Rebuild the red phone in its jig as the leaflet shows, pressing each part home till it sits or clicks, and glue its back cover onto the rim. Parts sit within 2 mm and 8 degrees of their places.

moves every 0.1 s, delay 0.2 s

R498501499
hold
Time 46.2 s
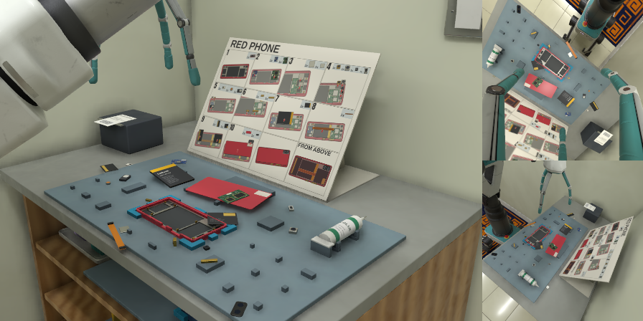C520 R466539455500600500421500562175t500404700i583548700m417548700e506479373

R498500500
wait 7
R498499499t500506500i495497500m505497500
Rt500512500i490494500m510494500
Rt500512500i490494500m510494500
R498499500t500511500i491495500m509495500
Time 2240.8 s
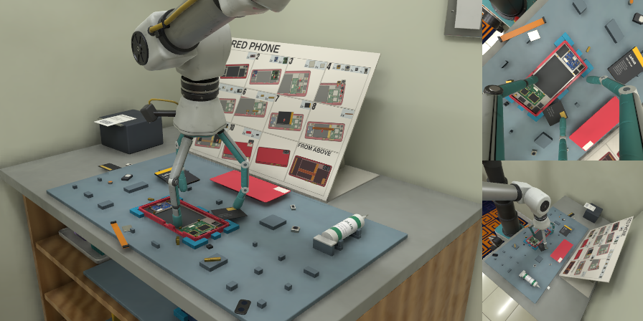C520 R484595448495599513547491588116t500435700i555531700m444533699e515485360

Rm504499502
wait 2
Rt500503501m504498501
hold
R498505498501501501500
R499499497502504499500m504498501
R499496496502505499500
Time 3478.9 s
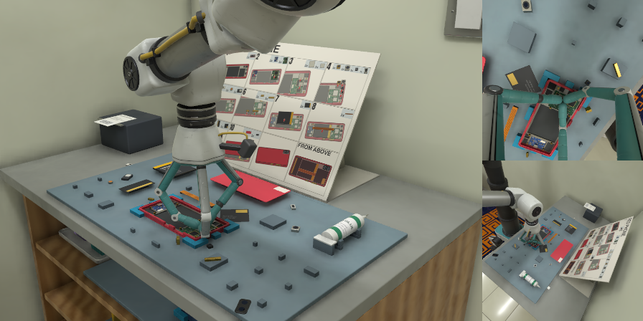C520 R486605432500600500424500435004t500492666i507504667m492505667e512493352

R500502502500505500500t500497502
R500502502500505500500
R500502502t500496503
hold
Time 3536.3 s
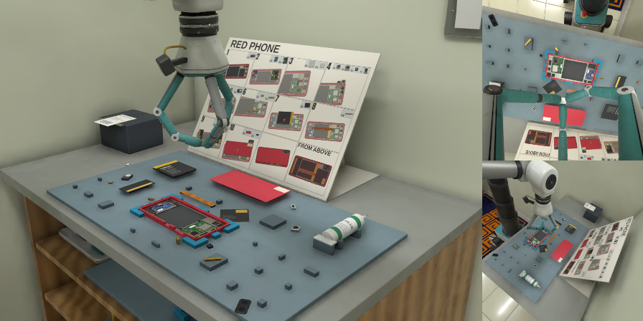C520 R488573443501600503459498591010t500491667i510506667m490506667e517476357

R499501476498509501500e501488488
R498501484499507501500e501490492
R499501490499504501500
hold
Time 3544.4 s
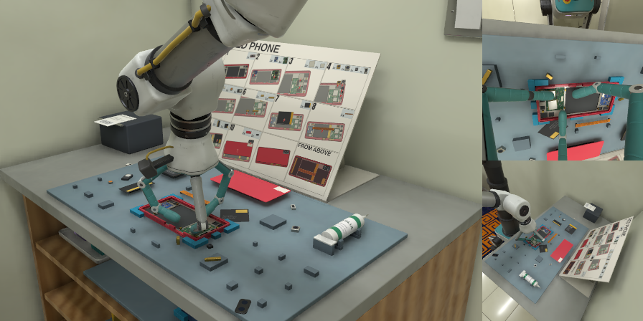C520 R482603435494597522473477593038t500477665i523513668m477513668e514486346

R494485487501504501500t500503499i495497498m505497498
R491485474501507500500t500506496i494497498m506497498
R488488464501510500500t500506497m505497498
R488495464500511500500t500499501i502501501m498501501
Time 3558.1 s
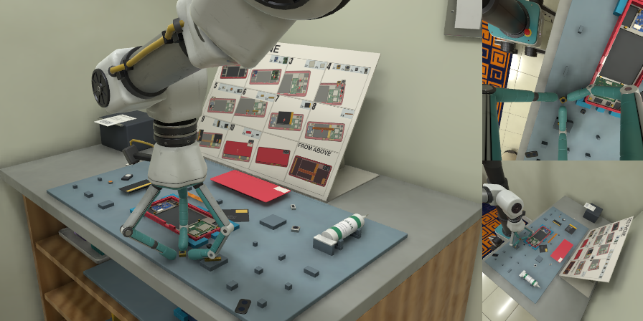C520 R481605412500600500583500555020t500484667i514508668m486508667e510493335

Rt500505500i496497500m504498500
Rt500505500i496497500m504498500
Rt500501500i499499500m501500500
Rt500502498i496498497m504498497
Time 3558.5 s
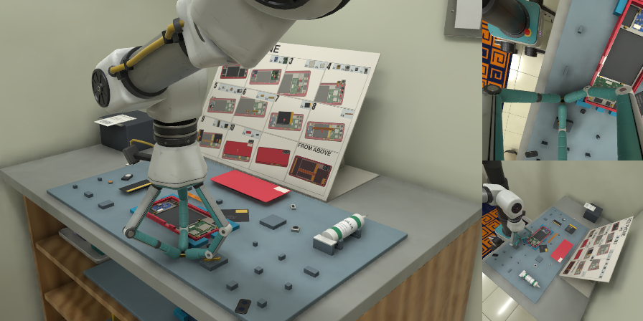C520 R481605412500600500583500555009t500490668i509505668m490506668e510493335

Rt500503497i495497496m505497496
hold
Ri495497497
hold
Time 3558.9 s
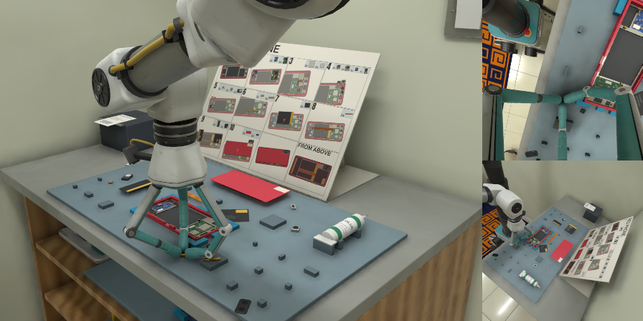C520 R481605412500600500584500555007t500491666i508505667m490505667e510493335

hold
R498500500
R498498500
R498495500
R499493500
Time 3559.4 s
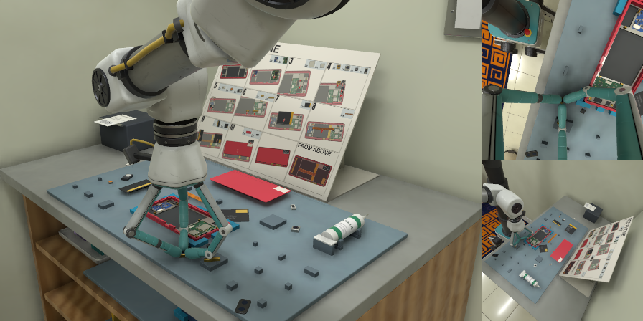C520 R481605412500600500584500555007t500491666i508504667m490505667e510493335

R499491500
R499491500
R498491500
R498493499
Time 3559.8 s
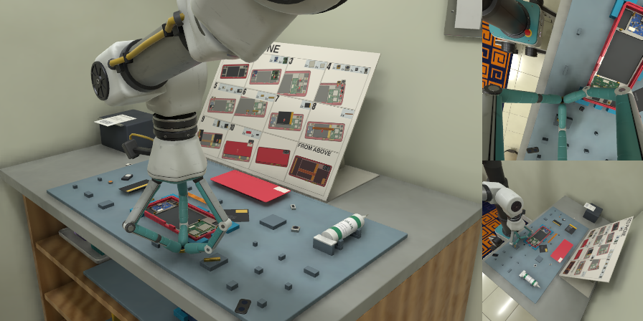C520 R481603413500600500583500555007t500491666i508504667m490505667e510492335

hold
hold
hold
hold
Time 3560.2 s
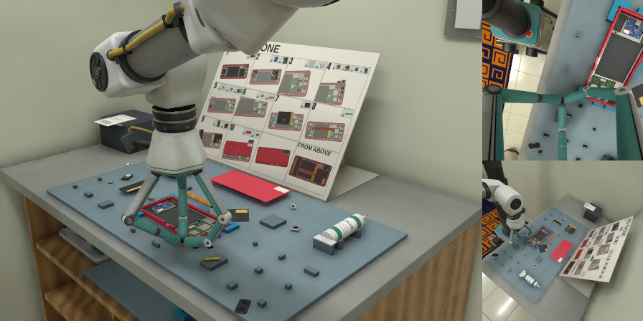C520 R480600412500600500584500555007t500491666i508504667m490505667e511491334

R501499504500497500500
R503499508500493500500
R508499518500485500500e505497520
R511499527500477499500
R515500534499471499500
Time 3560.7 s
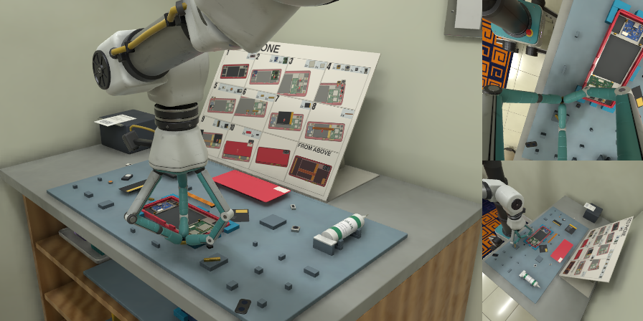C520 R481600414500600500581500559007t500491666i508504667m490505667e511491335

R516500538499468500500
R517500538500467500500
R516500536500469500500
R513500530500473500500
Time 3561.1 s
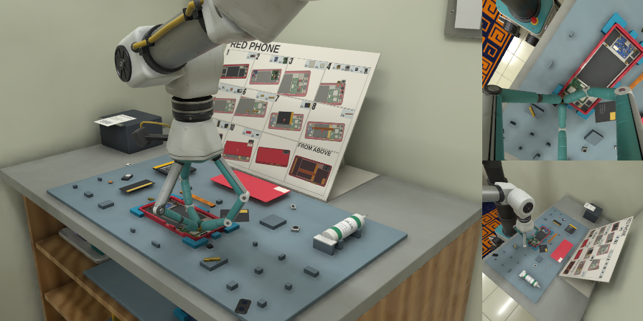C520 R486600425500600499558500581007t500491666i508504667m490505667e513490344

R510500525500478499500
R506503517500485499500
R503506509500491499500e500499513
hold
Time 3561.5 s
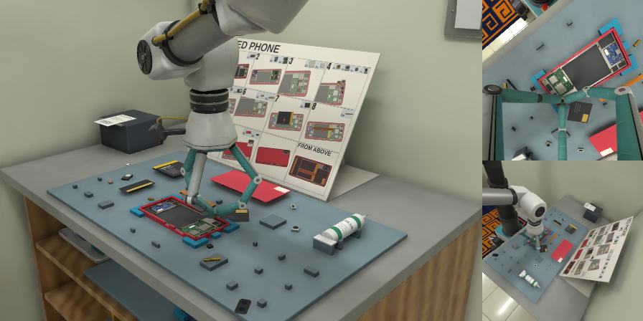C520 R491600435500600500531500595007t500491666i508504667m490505667e513490353

hold
R499501500
hold
hold
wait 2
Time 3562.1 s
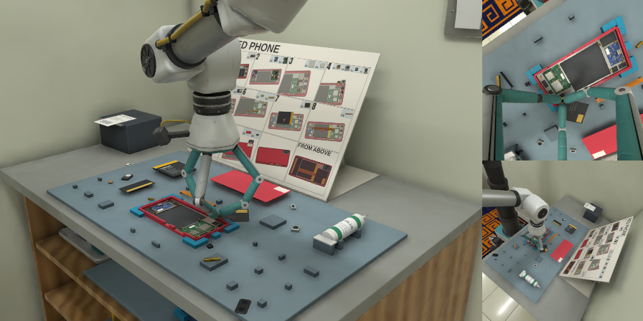C520 R492601437501600500526500597007t500491666i508504667m490505667e513489356

hold
Ri496497497m506499497
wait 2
R499503499
R500505499500500501500
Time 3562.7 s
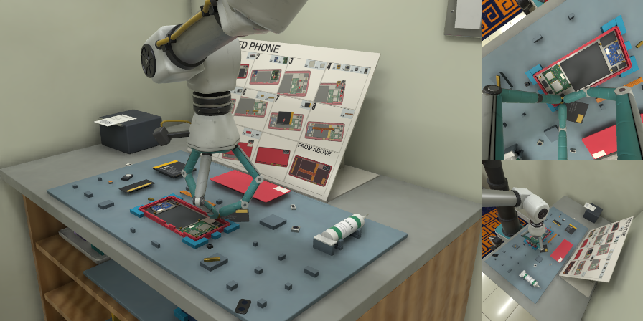C520 R492601437501600500526500597007t500491666i508504667m490506667e513489356

R500506499
R499506500t500503498i496497498m504497498
hold
Ri497498498m503497498
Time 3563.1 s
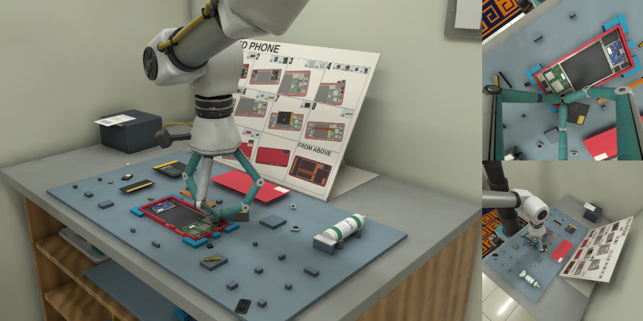C520 R492603437500600499526501597007t500491666i508504667m491506667e513490356

Rt500501500i499499500m501499500
Rt500499500i501500500m500501500
Ri501501500m499501500
Rt500498500i502502500m498502500
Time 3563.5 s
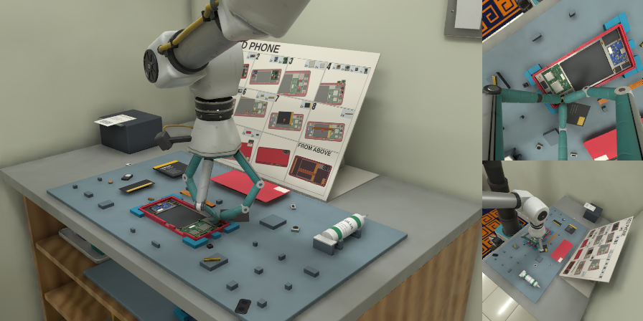C520 R492603437500600500526500597007t500490667i508504667m491506667e513490357

Rt500497500i503502500m498501500
Ri503502500m499500500
Rt500498500
Rt500499501
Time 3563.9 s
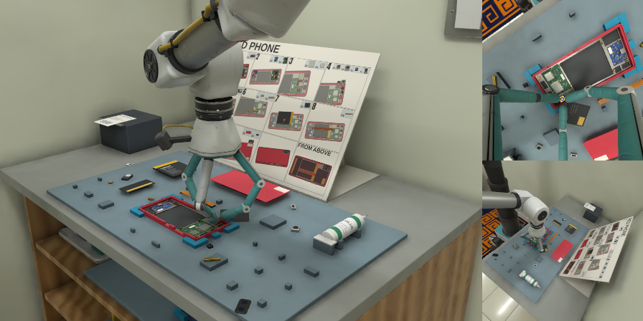C520 R492603437500600500526500597012t500488667i510506667m489508667e513490357

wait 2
R499499499
R499497499t500497500i503502500m497501500
R499493500m496502500
R499491500t500497500
R499492500
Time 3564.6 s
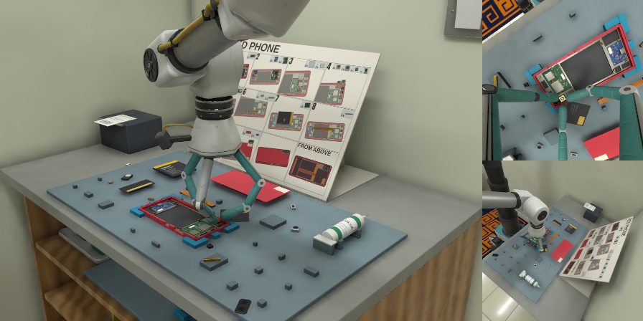C520 R492603437500600500526500597018t500484667i513508667m487508667e513490356

hold
hold
hold
hold
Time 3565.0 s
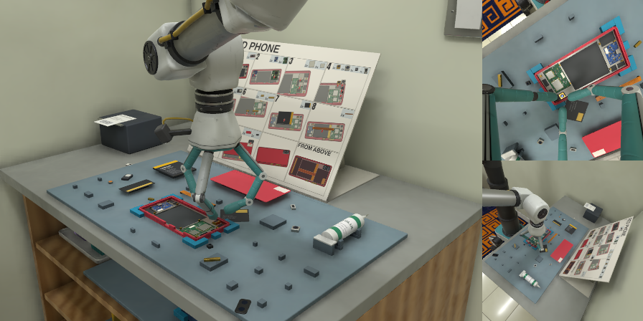C520 R492600437500600500526500597022t500482668i515509667m485509667e514489356

R498492500
R499484500501500499500t500497500i503502500m498501500
R502478504505501498500t500492500i508504500m493504500
R505479507509502497500t500487503i512507503m488507503
R508486511512503496500t500484518i514508518m486508518
R510494512514504496500t500487529i510506529m490506529
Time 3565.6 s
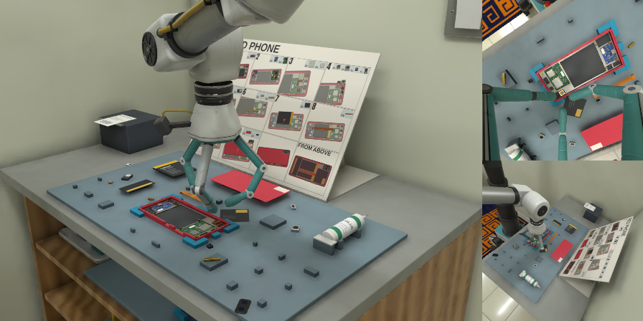C520 R493596437501600501526499597029t500478668i518511667m482511667e514487354

R509499511512504496500
R506500508509503497500t500497511i504502512m496502512
R502500505506501498500t500497503
Rt500497502
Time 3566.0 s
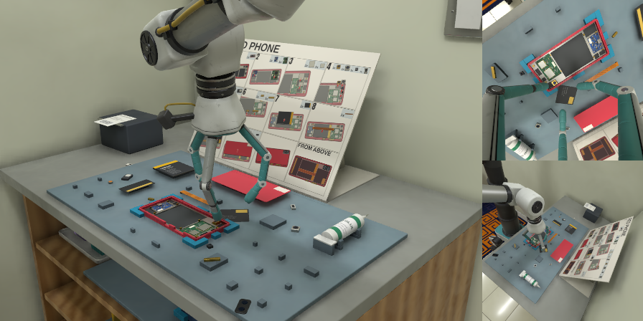C520 R496593442505599515530484594066t500460696i534520695m466520695e514487348

hold
R499500499500500500500
hold
hold
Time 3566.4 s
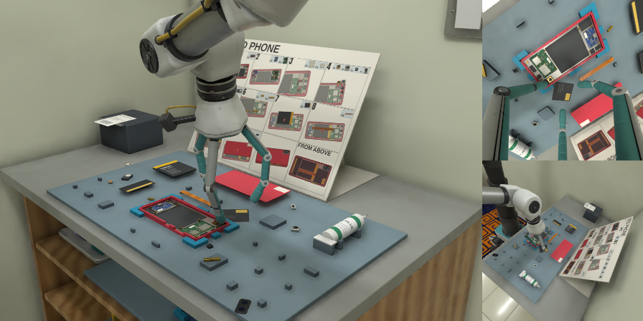C520 R497593444507598520530479593073t500457700i537521699m463521699e514487346

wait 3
R498501500
R498503500
R498505500
R498506500
R498506500
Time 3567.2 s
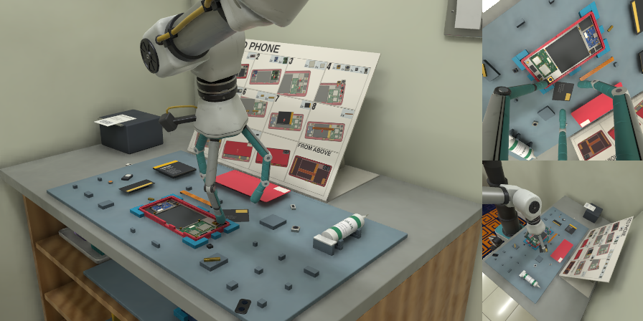C520 R498593444506598520530479593073t500457700i537521699m463521699e514487346

hold
R497503501
R496502502
R495501502
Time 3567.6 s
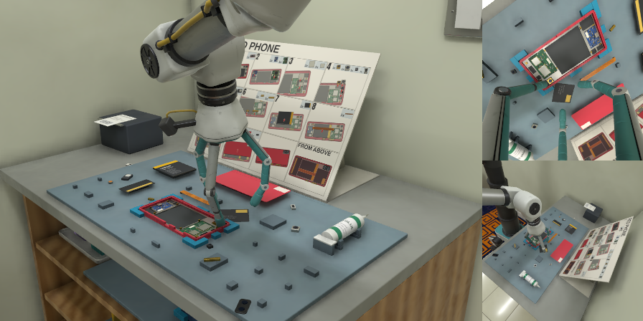C520 R497595444506598520530479593073t500457700i537521699m463521699e514488347

hold
R498499500
hold
hold
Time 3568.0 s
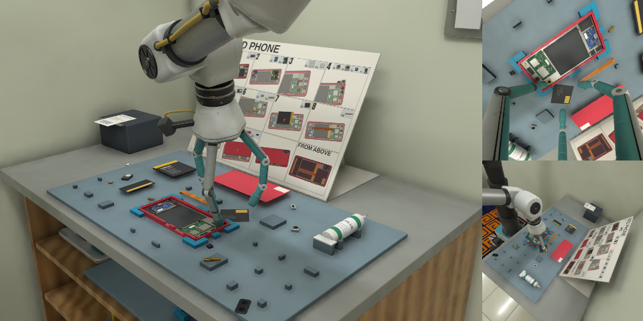C520 R497595444507598520530479593073t500457700i537521699m463521699e513489347

hold
R498499499
R498497499e502496503
R497494497e503493501
R496492495e503492498
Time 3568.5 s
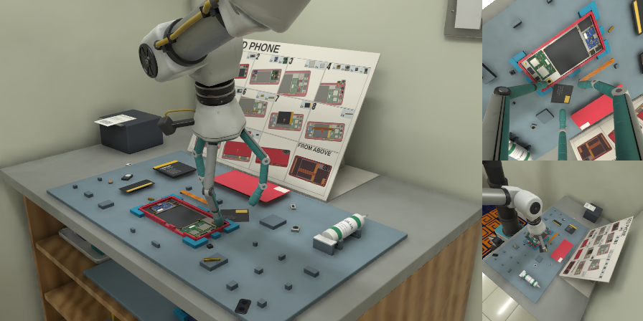C520 R497594444506598520530479593073t500457700i537521699m463521699e513489347

R493493490
R489496485
R487499481
R487500481
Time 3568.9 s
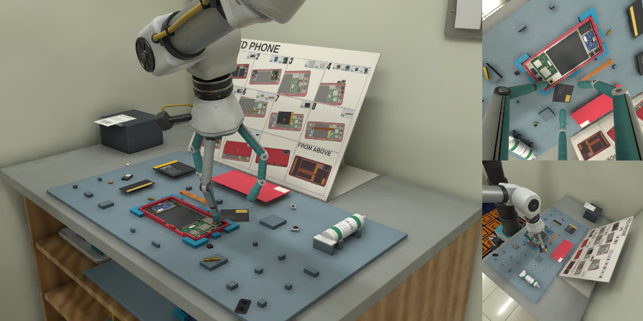C520 R496592442507598520530479593073t500457700i537521699m463521699e514486346

R490500483
R491500488
R494500493
hold
